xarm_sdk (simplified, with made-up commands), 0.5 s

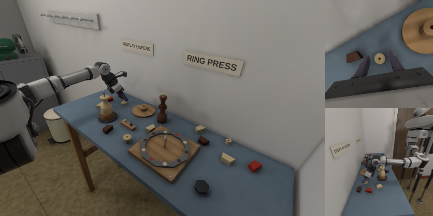R 854 218 43, 42 -20 -88, -44 -90 0, 53. Base. Camera 189 -365 498, 77 36 -52, 45 -89 5
arm.set_servo_cartesian([853.9, 217.6, 42.6, -179.8, -28.0, -25.9])
arm.set_gripper_position(406)
base.move(0.0, 0.0, 0.0)

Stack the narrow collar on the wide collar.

arm.set_servo_cartesian([853.5, 219.6, 17.6, -179.9, -28.0, -25.9])
base.move(-0.1, 0.1, 0.0)
